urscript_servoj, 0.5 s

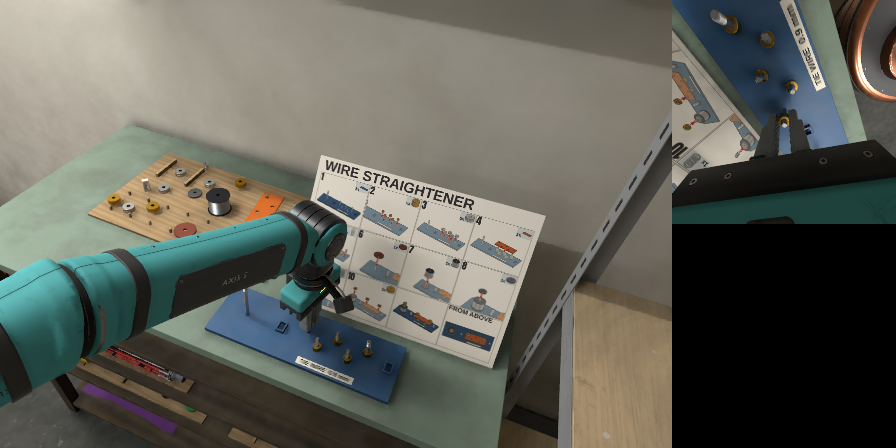R joints 39 -3 115 0 68 -92, 482 -341 50, 0 0 -100, -80 60 0, 14. Camera -41 -347 763, 74 -4 -67, 1 -100 7
servoj([0.6812, -0.0535, 2.0025, 0.0029, 1.1909, -1.6103])
rq_move(222)

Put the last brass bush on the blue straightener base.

servoj([0.6810, -0.0458, 2.0208, 0.0019, 1.1649, -1.6097])
rq_move(236)
